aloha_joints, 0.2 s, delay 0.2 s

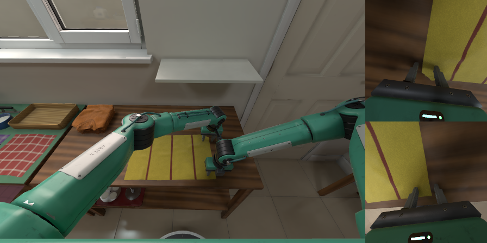R joints 88 37 -126 118 -115 55 90, 446 -151 15, 6 6 -100, 1 -100 -6, 42. L joints 73 -13 -100 46 75 -74 -116, 651 -148 17, 10 6 -99, -1 100 6, 42. Torso joints 648. Base. Head 0 45. Camera 138 -2 681, 70 0 -71, 0 -100 0
[1.273, -0.220, -1.748, 0.806, 1.308, -1.295, -2.027, 0.38, 1.527, 0.637, -2.192, 2.056, -2.014, 0.964, 1.563, 0.38, 0.648, 0.000, 0.000, 0.000, -0.001, 0.785]

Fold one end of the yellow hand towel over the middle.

[1.264, -0.213, -1.750, 0.808, 1.302, -1.287, -2.028, 0.30, 1.512, 0.629, -2.191, 2.049, -2.033, 0.962, 1.577, 0.30, 0.648, 0.000, 0.000, 0.000, 0.000, 0.785]
